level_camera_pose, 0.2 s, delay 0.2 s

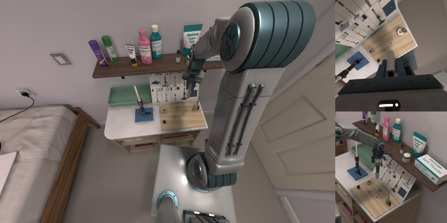R 138 513 497, 0 100 0, 92 0 -39, 25. Camera 1534, 0 84 54, 100 0 0
R535628374500600500592500461025

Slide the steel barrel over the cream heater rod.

R524621374500600500592500461000
